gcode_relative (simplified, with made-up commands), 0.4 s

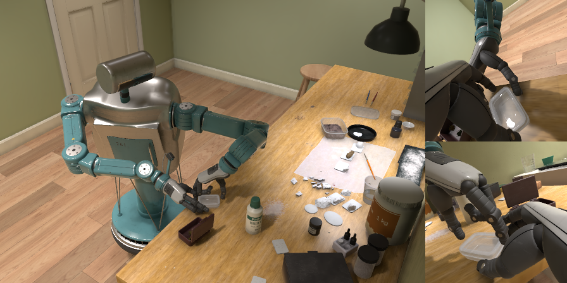R 529 363 16, -19 86 -47, 94 29 15, 59, tips 16 20 125, 22 108 123, 4 78 126. L 528 386 38, 4 1 -100, -19 98 0, 52, tips 15 -1 124, 15 -93 125, 6 -43 74. Camera 1485 517 901, -83 -10 -55, -13 99 1

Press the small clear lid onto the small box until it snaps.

T1 G91 G1 X0.0 Y0.0 Z0.0 A0.0 B0.0 C0.0 S58.5
T1 M100 (thumb) 1.1 -0.5 0.1
T1 M100 (middle) -0.5 1.0 0.4
T2 G91 G1 X-0.6 Y0.3 Z3.8 A0.0 B0.0 C0.0 S44.7
T2 M100 (thumb) 0.0 -7.8 0.0
T2 M100 (index) -0.1 5.3 0.0
